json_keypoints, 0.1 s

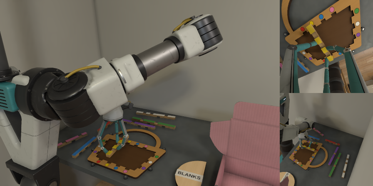R 300 -106 52, 1 1 -100, -87 -49 -1, 50, tips 0 -44 200, 5 3 199, -38 23 200. Camera -295 -553 583, 82 44 -37, 46 -89 -5
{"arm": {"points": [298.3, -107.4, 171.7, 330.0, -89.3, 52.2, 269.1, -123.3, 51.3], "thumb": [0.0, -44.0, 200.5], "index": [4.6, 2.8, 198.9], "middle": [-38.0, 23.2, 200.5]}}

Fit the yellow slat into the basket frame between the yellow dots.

{"arm": {"points": [294.9, -111.0, 159.2, 320.0, -97.6, 39.4, 271.6, -124.3, 39.0], "thumb": [0.0, -41.3, 200.4], "index": [-2.8, -1.7, 196.2], "middle": [-34.1, 23.9, 200.3]}}
